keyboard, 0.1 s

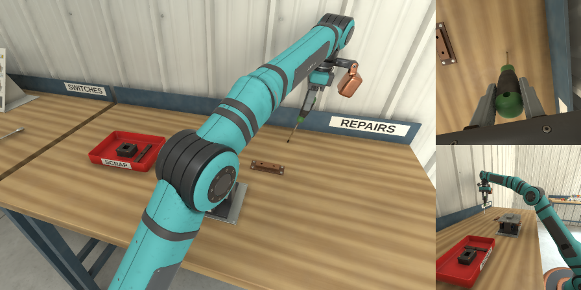R 295 347 702, -10 99 4, 29 0 96, 32. Base. Camera 515, -1 59 81, 100 2 0

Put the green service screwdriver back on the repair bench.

> d12 f7 s3 l1 x32
